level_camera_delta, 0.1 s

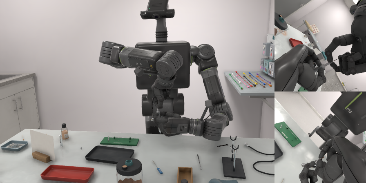R 69 305 941, -2 100 5, -13 -5 99, 0, tips 17 36 106, 19 53 108, 7 45 62, -10 43 56, -22 42 51. L 61 329 943, -69 -18 70, 71 0 70, 0, tips 18 -35 106, 19 -55 108, 7 -45 63, -10 -43 56, -22 -42 51. Base. Camera 502, -1 24 97, 100 4 0

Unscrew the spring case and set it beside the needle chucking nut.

R500499500500500500501t501505497i501494496m500500500r500500500l501499501 L500500500t503480488i505520482m500500500r500501501l501500500
